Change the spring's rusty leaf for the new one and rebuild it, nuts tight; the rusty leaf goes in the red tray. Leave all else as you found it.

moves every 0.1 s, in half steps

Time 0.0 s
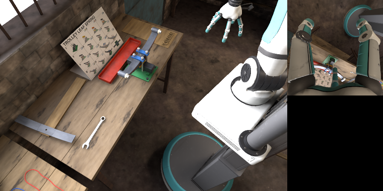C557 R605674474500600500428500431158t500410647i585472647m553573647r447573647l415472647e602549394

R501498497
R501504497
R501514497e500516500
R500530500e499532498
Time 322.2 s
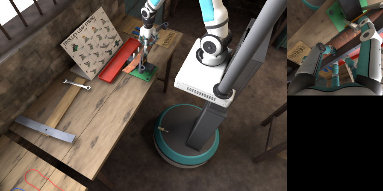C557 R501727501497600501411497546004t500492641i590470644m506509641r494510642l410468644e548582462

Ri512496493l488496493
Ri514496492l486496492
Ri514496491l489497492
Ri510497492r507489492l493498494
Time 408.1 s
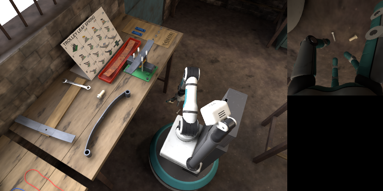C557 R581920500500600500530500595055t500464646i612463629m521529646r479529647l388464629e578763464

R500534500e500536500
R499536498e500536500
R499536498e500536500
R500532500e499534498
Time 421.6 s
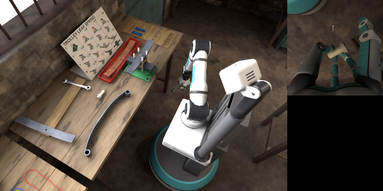C557 R581856500500600500496500600017t500485646i589471645m511514645r489514646l411471645e578699462

R500458500e500460500
R499458498e500460500
R499462498e499462503
R499468498e499468504
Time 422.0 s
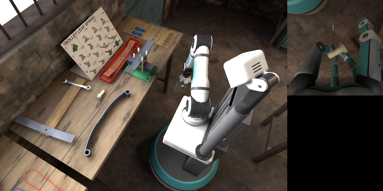C557 R581847500500600500496500600017t500485646i589471645m511514645r489514646l411471645e578691462

R499474498e499474504
R499482498e501482502
R500488500
hold
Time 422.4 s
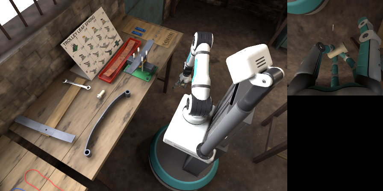C557 R581844501500600500496500600017t500485646i589471645m511514645r489514646l411471645e578687463

hold
hold
R499478492500496500500
R499456485500492500500
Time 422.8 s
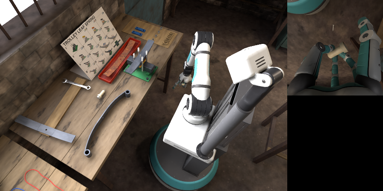C557 R581841500500600500494500600017t500485646i589471645m511514645r489514646l411471645e578685462

R497428478500486500500
R497406472500482500500
R495390468500480500500
R495384466500478500500
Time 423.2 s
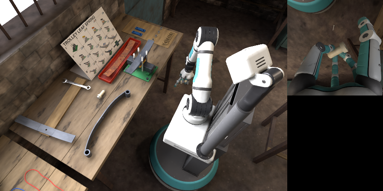C557 R580820493500600501480499598017t500485646i589471645m511514645r489514646l411471645e576669451

R495382466499476498500
R495382466497478499500
R495382466498478501500
R494382464498476501500
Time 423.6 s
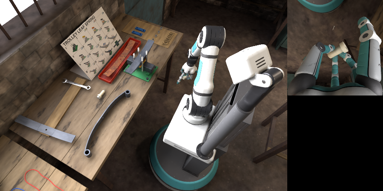C557 R579794486500600501463499593017t500485646i589471645m511514645r489514646l411471645e574651430

R487384462498476501500
R478386459498476501500
R462394452500476500500
R446406447499476498500
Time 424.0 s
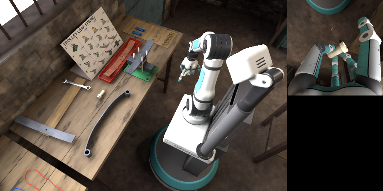C557 R572771476500600501447499585017t500485646i589471645m511514645r489514646l411471645e571640404

R428422444497476499500
R417436442498476501500
R407450439498478501500
R401460439498478501500
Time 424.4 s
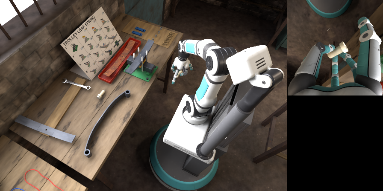C557 R554758463501600501433500574017t500485646i589471645m511514645r489514646l411471645e571638382

R397466440496478501500
R397466440497480503500
R399468439499480503500
R400468437499480503500
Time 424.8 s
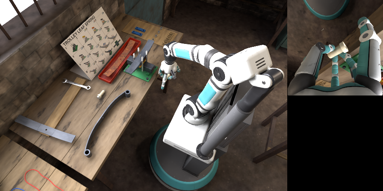C557 R531751450501600501422500563017t500485646i589471645m511514645r489514646l411471645e576639373

R401470432497484503500
R403474427496486501500
R408480422498486501500
R410482416499488503500
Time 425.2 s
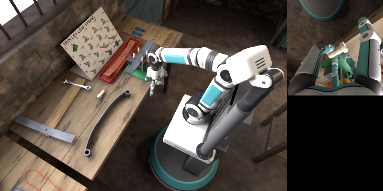C557 R511746433501600501416500554017t500485646i589471645m511514645r489514646l411471645e581639374

R415486413497492503500
R418488409497494503500
R418490408498494501500
R417490410498494501500t500518489m500488495
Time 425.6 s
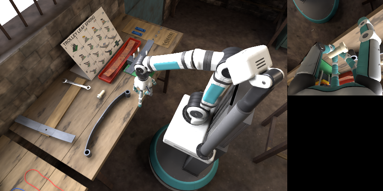C557 R493743413501600502413500549017t500485646i589471645m511514645r489514646l411471645e580639380

R412490416496494501500
R407490426497496503500
R398492444497496503500
R390492462
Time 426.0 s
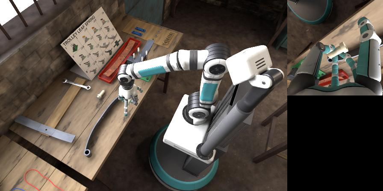C557 R472741399501600501411500546017t500486646i589471645m511514645r489514646l411471645e567638385

R386494482496498501500
R385496497495500504500
R386496507495500504500
R386496512497500503500
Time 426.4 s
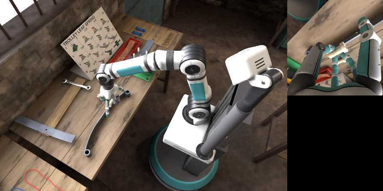C557 R447740398500600498411501546017t500486646i589471645m511514645r489514646l411471645e545642387

R386498512497500503500
R392500511497500503500
R409514512
R428528512499500503500
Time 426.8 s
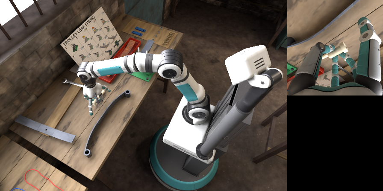C557 R424742401500600496411501546017t500486646i589471645m511514645r489514646l411471645e524651390

R451538510
R471542508
R486544507
R490542508
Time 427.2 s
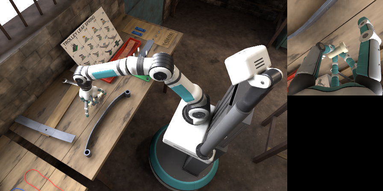C557 R418752403499600496411501546017t500486646i589471645m511514645r489514646l411471645e515657392

R492538507
R495530504
R499516503
hold
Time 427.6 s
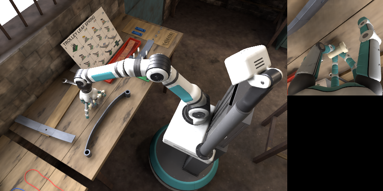C557 R416758403499600496411501546017t500486646i589471645m511514645r489514646l411471645e512660392

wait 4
R503498503
hold
hold
hold
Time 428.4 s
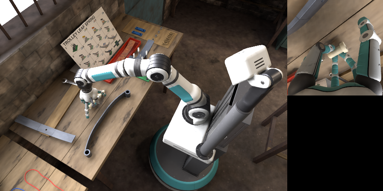C557 R417758404499600496411500546017t500486646i589471645m511514645r489514646l411471645e513660392

R503504503
R502510506501502502500
R502512506
R501510504502500499500
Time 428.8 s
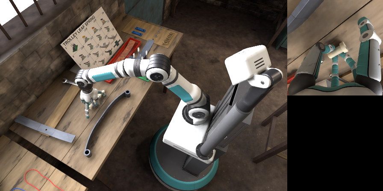C557 R417760405498600497411500546017t500486646i589471645m511514645r489514646l411471645e512660393

R503508501
R503506501
R503502501
hold
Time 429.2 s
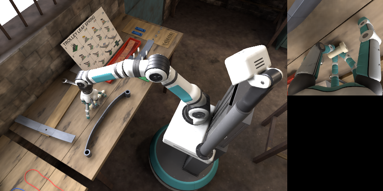C557 R416762405499600497411500546017t500486646i589471645m511514645r489514646l411471645e511661393

hold
Rt500513492m498492496r502492496
Rt500505498m500497499r500497499
Rt500499500m501500500r499500500
Rm501500500r499500500
Rt500500499m501500500r499501500
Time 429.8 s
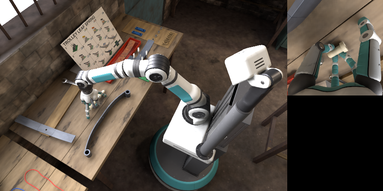C557 R416762405498600497411500546021t500483647i589471645m511516646r489515646l411471645e511661393

Rt500500499m501501500r499501500
Rt500498499m502502500r497502500
Rt500491500i508497496m505506500r495506500l492497496
Rt500487500i515495491m507509500r494508500l487496492
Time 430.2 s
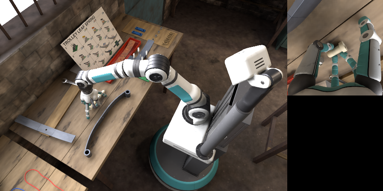C557 R416762405498600497411500546030t500478646i592470644m514519646r486519646l408470644e511661393

Rt500487501i518494488m507510501r493510501l483495489
Ri513496491r496507501l485496489
Ri510497492m502503500r498503500l490497492
Rt500499500i507498494l493498495
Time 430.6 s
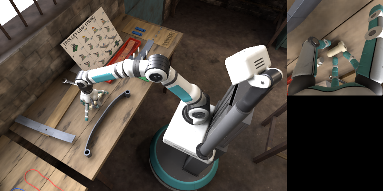C557 R416762405498600497411500546049t500468647i609465633m520527646r481526646l392465633e511661393

Ri505498496
Rl497499497
Rm500500501
hold
